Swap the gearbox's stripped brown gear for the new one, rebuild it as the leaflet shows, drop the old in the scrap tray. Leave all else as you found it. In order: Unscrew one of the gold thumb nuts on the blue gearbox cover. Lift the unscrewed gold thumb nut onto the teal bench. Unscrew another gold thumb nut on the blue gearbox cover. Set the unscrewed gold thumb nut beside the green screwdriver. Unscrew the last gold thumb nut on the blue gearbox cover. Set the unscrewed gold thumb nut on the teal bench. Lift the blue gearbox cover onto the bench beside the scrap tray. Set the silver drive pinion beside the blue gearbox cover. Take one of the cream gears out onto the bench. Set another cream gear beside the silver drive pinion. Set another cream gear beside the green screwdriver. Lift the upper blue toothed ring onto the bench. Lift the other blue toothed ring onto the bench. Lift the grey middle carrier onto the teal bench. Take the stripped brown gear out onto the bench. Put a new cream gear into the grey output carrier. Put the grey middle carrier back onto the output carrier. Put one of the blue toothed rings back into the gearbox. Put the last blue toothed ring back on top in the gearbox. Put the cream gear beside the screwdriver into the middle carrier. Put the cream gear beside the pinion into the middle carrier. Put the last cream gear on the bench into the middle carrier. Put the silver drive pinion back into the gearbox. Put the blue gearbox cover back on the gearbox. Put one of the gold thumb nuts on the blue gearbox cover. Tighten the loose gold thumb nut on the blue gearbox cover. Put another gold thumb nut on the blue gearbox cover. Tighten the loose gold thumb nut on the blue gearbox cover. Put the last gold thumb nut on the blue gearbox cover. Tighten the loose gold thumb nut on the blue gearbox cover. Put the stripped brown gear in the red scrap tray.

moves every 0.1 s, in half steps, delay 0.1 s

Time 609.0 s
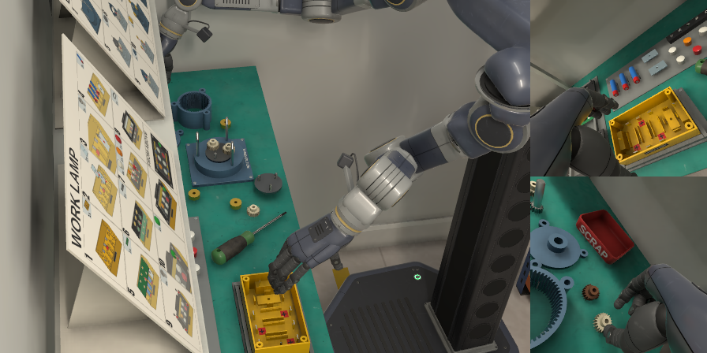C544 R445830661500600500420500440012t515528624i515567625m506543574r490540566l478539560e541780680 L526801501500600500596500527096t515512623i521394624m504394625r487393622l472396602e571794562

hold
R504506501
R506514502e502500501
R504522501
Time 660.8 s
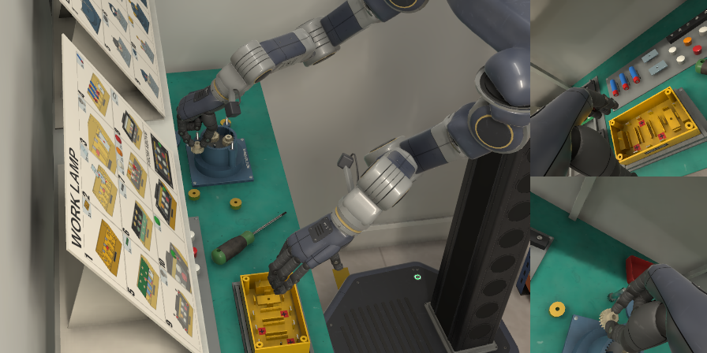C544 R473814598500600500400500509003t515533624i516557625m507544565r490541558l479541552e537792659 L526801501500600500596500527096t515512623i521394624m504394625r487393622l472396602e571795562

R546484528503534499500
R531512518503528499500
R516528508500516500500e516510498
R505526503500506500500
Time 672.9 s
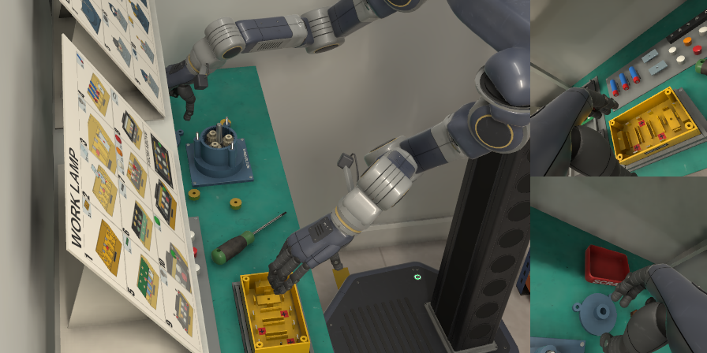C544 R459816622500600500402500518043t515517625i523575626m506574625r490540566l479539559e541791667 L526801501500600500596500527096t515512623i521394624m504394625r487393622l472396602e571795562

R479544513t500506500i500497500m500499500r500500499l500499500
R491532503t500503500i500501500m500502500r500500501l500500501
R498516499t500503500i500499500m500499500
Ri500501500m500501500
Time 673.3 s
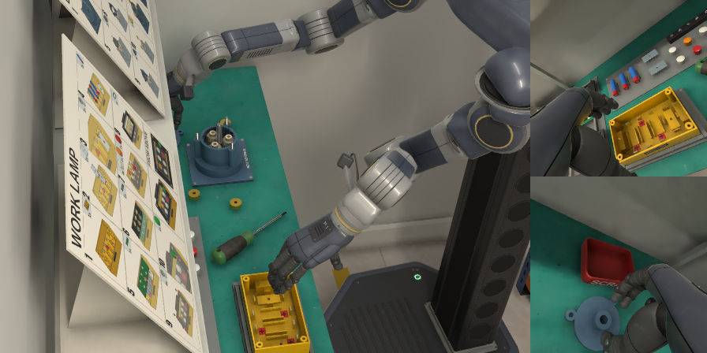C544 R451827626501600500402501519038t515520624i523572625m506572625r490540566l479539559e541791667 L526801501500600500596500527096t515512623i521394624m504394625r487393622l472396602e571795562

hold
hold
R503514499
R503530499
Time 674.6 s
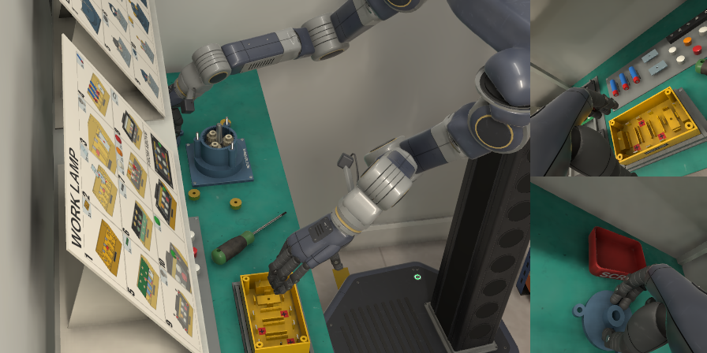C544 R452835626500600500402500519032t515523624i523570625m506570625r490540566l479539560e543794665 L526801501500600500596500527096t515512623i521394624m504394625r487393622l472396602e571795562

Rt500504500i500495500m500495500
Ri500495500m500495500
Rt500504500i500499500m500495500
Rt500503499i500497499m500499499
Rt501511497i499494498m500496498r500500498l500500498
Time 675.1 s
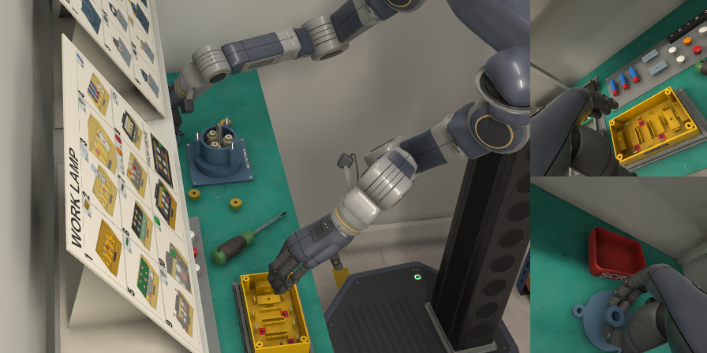C544 R452835626500600500402500519022t515527625i524565626m506564626r490540566l479539560e543794665 L526801501500600500596500527096t515512623i521394624m504394625r487393622l472396602e571795562

Rt501518494i499490497m500492496r500500497l501500497
hold
R501490498t502518495i499489497m500492497r500500497l501501497
R501482498m499492497r500500497
R501474498500498500500m499491497l500500498
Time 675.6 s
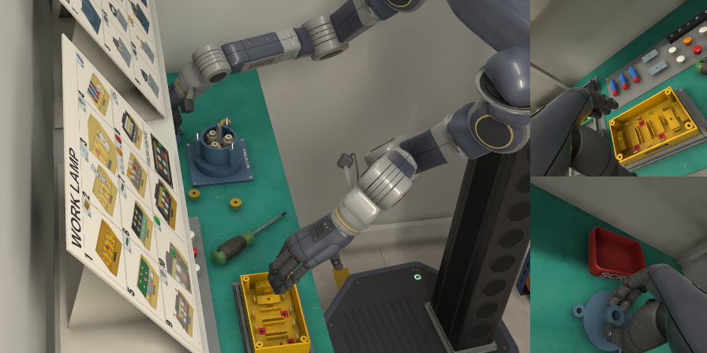C544 R452834626500600500402500519019t515529624i524564625m507564625r490540563l479540556e543794665 L526801501500600500596500527096t515512623i521394624m504394625r487393622l472396602e571795562

R504464498500496500500t502518494r500500497l500500498e492486512
R512444496500490500500t502520494i498488497l500500498e491482518
R521426490500484500500i498488496r500501497l500501498e494482520
R539418481500478500500l500501498e498486521
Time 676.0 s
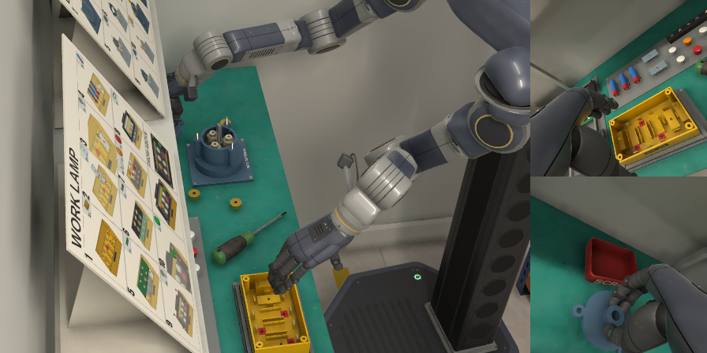C544 R453825625500600500401500513019t515530624i525564626m506563625r490540559l479540554e542791667 L526801501500600500596500527096t515512623i521394624m504394625r487393622l472396602e571794562

R556418470500472500500e503488521
R568430463500468500500r500501498l500501498e508494520
R575440459500466500500e511496517
R577448460501466498500e508496513
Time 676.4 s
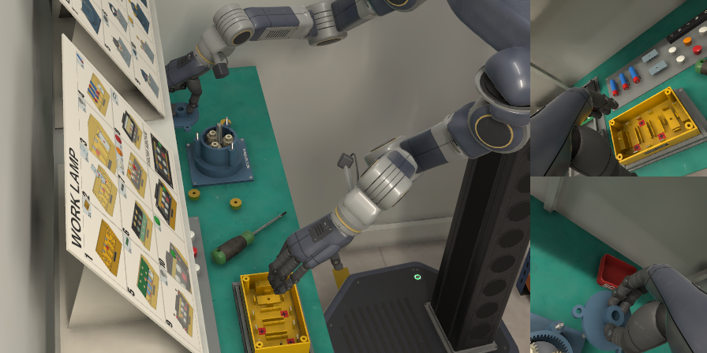C544 R463810620500600500400500495019t515529624i525564625m506563625r490541557l478541552e543789672 L526801501500600500596500527096t515512623i521394624m504394625r487393622l472396602e571794562

R573456462501468498500t503520493r499501499e505496511
R566470465498470499500e507500507
R559486469498472499500e513504506
R539506478501478498500
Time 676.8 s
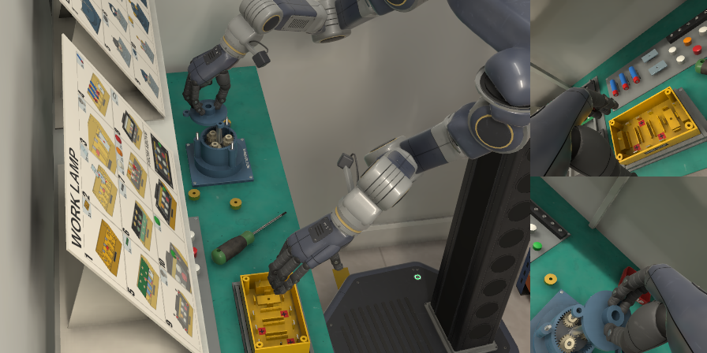C544 R480801611499600500405499469019t515530624i525564625m506563625r490542556l478542551e545789674 L526801501500600500596500527096t515512623i521394624m504394625r487393622l472396602e571795562

R519518489501488498500
R508514496498494499500
R504504498
hold
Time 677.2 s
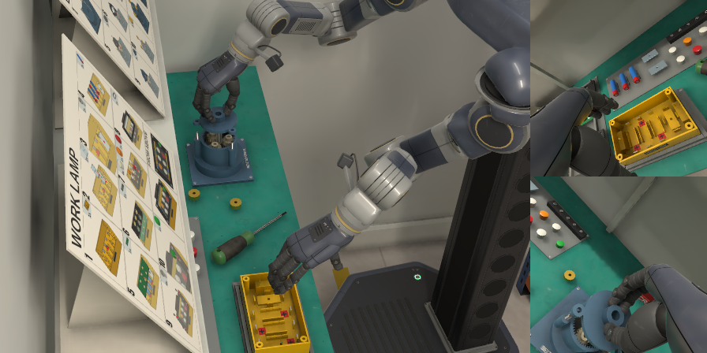C544 R484804609500600500408500461019t516530624i525564625m506563625r490542556l478542551e548791674 L526801501500600500596500527096t515512623i521394624m504394625r487393622l472396602e571795562

hold
R503504499500502500500
R502510501500504500500
R502514501
R503516499
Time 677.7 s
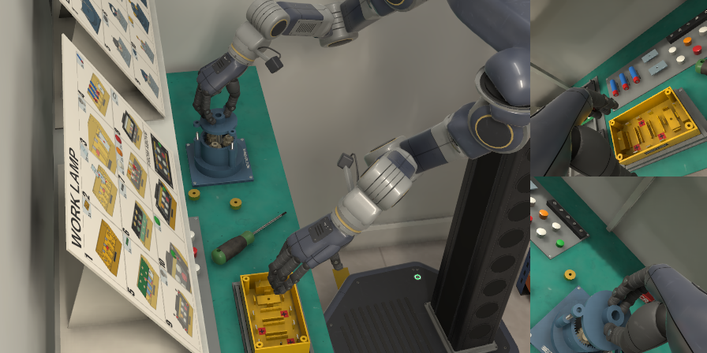C544 R484805609500600500408500462019t516530624i525564625m506563625r490542556l478542551e550792674 L526801501500600500596500527096t515512623i521394624m504394625r487393622l472396602e571795562

R503516499
R503516499
R503518499
R503518499
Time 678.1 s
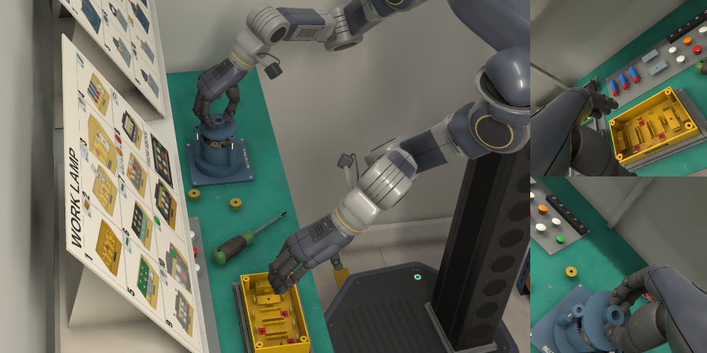C544 R484809609500600500407500462019t516530624i525564625m506563625r490542556l478542551e552794673 L526801501500600500596500527096t515512623i521394624m504394625r487393622l472396602e571795562

R503518499
R503518499
R501516498
R501510498
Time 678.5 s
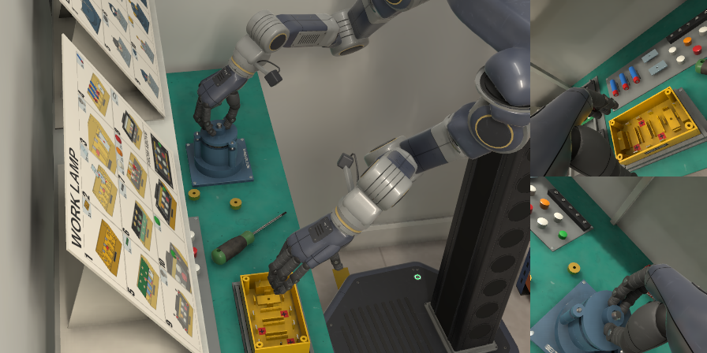C544 R484814609500600500407500462019t516530624i525564625m506563625r490542556l478542551e555796672 L526801501500600500596500527096t515512623i521394624m504394625r487393622l472396602e571795562

R503504499
hold
hold
R503498499500502500500t502515496i498490497m500494498r500501500
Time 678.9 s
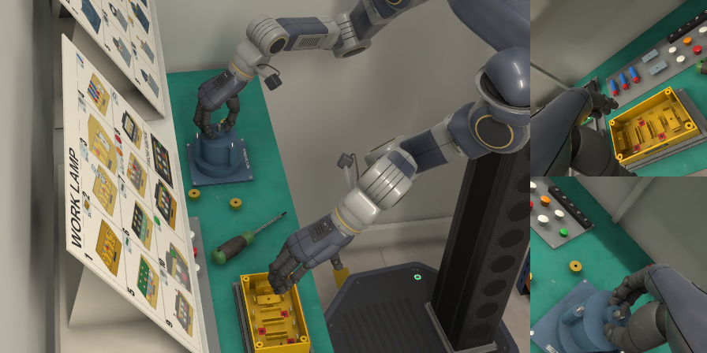C544 R484815609500600500407500462019t516530624i525564625m506563625r490542556l478542551e557796672 L526801501500600500596500527096t515512623i521394624m504394625r487393622l472396602e571795562

Rt501505499i499497499m500498499r500501500
R503490499t500499500i500501500m500501500r500499500
R503480499502498501500t500498500i500502500m500502500r500499500
R501476498t500497500i500503500m500503500
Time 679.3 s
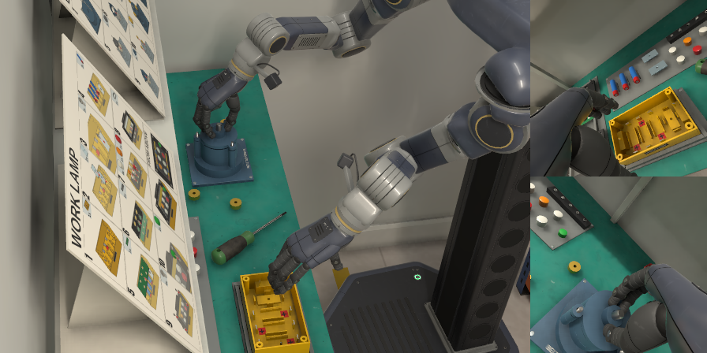C544 R484814609500600500407500463022t516528624i525565626m506564625r490542556l478542551e556796672 L526801501500600500596500527096t515512623i521394624m504394625r487393622l472396602e571795562

R501476498500496500500t500496500i500504500m500504500
R500466493500492500500t500493500i500508500m500508500r500500503l500498504e470478513
R496456485500486500500r500499503l500499503e457468515
R487468470500476500500i499504500r500499507l501498506
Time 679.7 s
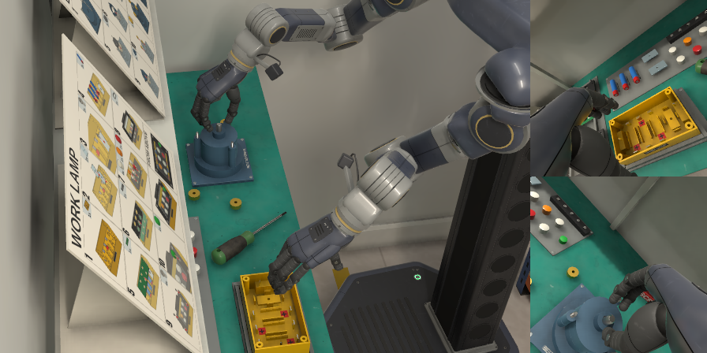C544 R484808608500600500409500458033t515523624i525571626m506570625r490542558l478541553e552793673 L526801501500600500596500527096t515512623i521394624m504394625r487393622l472396602e571795562

R480492453500470500500l501499504
R477522441500468500500l500500503
R475544440500468500500m501501500r500500502l500500502
R478548447499472502500r500500502l500500502
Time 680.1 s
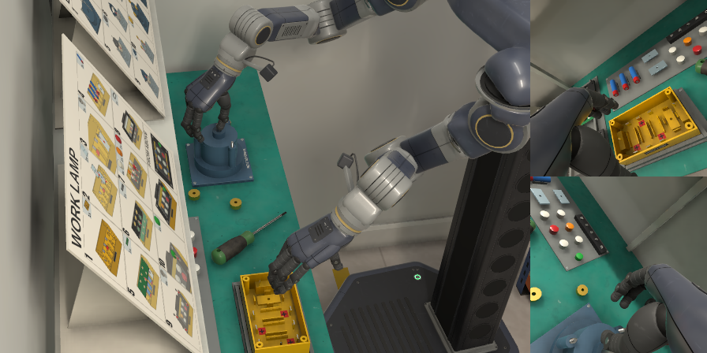C544 R479809598500600501421501439038t515520624i524574626m506573625r490541563l478540557e542788672 L526801501500600500596500527096t515512623i521394624m504394625r487393622l472396602e571794562

R480544453499476502500r500500502
R484540458497478501500
R487538462499480502500
R487540465499482502500
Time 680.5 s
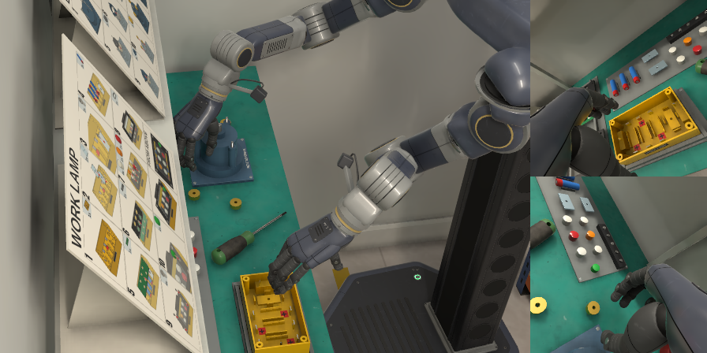C544 R474818588500600500433500426039t515520624i524574626m507574625r490541565l478539559e537788667 L526801501500600500596500527096t515512623i521394624m504394625r487393622l472396602e571794562

R489540469500484500500e482494483
R493534478500488500500
R496526488499492502500
R499514494499496502500
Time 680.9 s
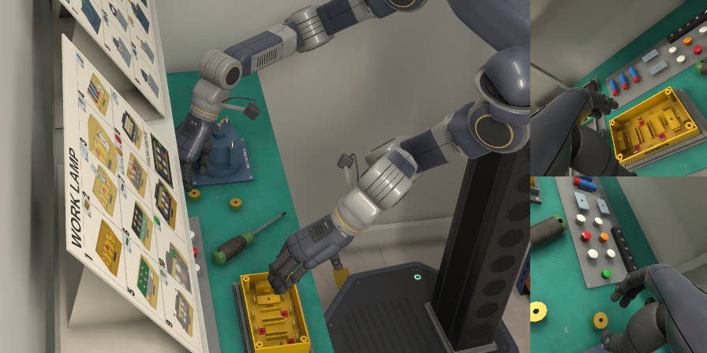C544 R472826582500600501442501419039t515520624i524574626m507574625r490541565l478539559e534787664 L526801500500600500596500527096t515512623i521394624m504394625r487393622l472396602e571794562

hold
hold
R503520499
R504540501
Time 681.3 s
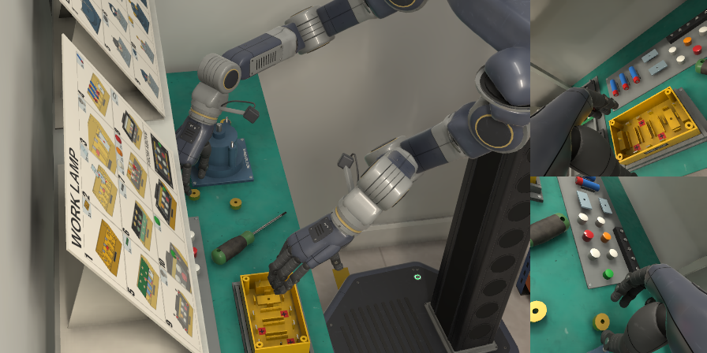C544 R471828582500600500443500418039t515520624i524574626m507574625r490541565l478539559e534788663 L526801501500600500596500527096t515512623i521394624m504394625r487393622l472396602e571794562

R504542501
R503530499
R503516499
hold
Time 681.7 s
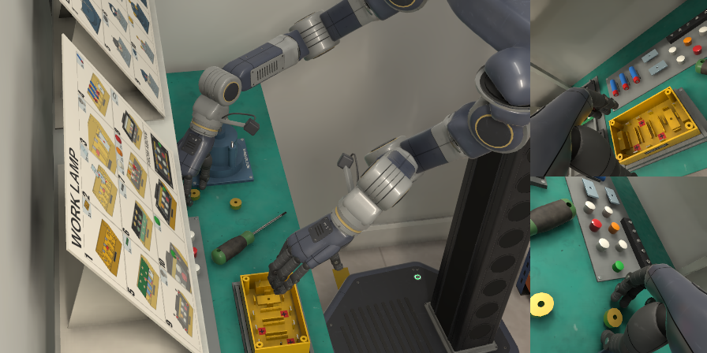C544 R472836582500600500442500418039t515520624i524574626m507574625r490541565l478539559e537791662 L526801501500600500596500527096t515512623i521394624m504394625r487393622l472396602e571794562

hold
Rt500504500i500495500m500496500
Rt500505500i500494500m500495500
Ri500494500
Rt499504500i500494500m500495500
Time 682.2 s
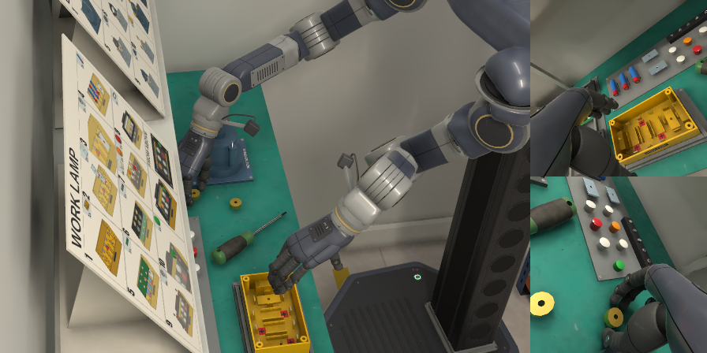C544 R472836582500600500442500418031t516524624i524569626m507570625r490541565l478539559e537791662 L526801501500600500596500527096t515512623i521394624m504394625r487393622l472396602e571794562

Rt499504500i500494500m500495500
Ri500494500m500495500
Rt500504500i500494500m500495500
Rt500504500i500494500m500495500
